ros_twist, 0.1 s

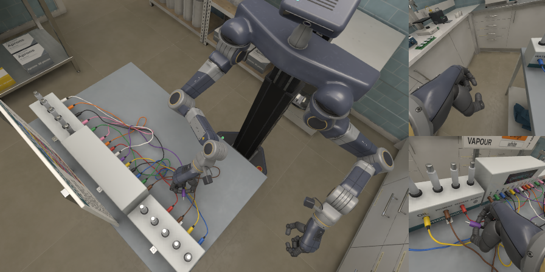R 572 26 79, 26 33 -90, 69 -72 -6, 2, tips 18 34 106, 19 58 108, 7 45 63, -10 43 56, -22 41 51. L 441 404 130, 24 -35 -91, -82 -57 0, 10, tips 17 -29 106, 18 -65 108, 7 -44 74, -10 -41 66, -21 -39 60. Base. Camera 742 178 982, -40 -26 -88, -68 72 10

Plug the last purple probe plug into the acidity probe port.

right_twist: {linear: {x: 0.022, y: -0.044, z: -0.003}, angular: {x: 0.05, y: 0.01, z: -0.65}}
right_gripper: {position: 0.000}
right_thumb: {thumb_x: 0.000, thumb_y: 0.000, thumb_z: 0.000}
right_index: {index_x: 0.000, index_y: 0.000, index_z: 0.000}
right_middle: {middle_x: 0.000, middle_y: 0.000, middle_z: 0.000}
right_ring: {ring_x: 0.000, ring_y: 0.000, ring_z: 0.000}
right_little: {little_x: 0.000, little_y: 0.000, little_z: 0.000}
left_twist: {linear: {x: 0.000, y: 0.000, z: 0.000}, angular: {x: 0.00, y: 0.00, z: 0.00}}
left_gripper: {position: 0.010}
left_thumb: {thumb_x: 0.000, thumb_y: 0.000, thumb_z: 0.000}
left_index: {index_x: 0.000, index_y: 0.000, index_z: 0.000}
left_middle: {middle_x: 0.000, middle_y: 0.000, middle_z: 0.000}
left_ring: {ring_x: 0.000, ring_y: 0.000, ring_z: 0.000}
left_little: {little_x: 0.000, little_y: 0.000, little_z: 0.000}
cmd_vel: {linear: {x: 0.000, y: 0.000}, angular: {z: 0.00}}
